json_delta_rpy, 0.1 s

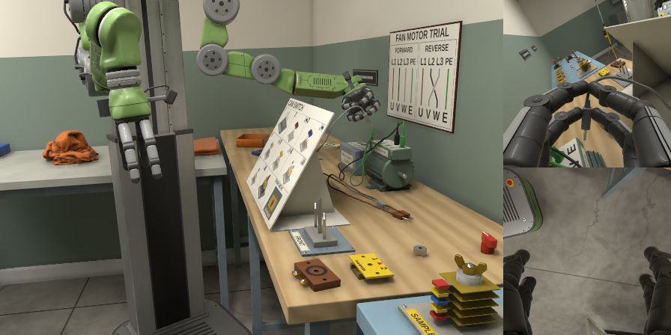R 554 -258 195, 8 6 -100, 98 -20 7, 126, tips 18 -74 147, 18 74 147, -18 74 147, -18 -74 147. L 476 415 238, 75 -64 -15, -63 -63 -46, 0, tips 18 7 145, 18 -6 146, -18 -12 147, -18 12 147. Base. Camera 1325 -500 381, -82 52 -24, 54 84 -4

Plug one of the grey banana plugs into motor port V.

{"left": {"position": {"x": -0.2, "y": 11.7, "z": -3.1}, "rotation": {"roll": -3.7, "pitch": 1.0, "yaw": 4.2}}}
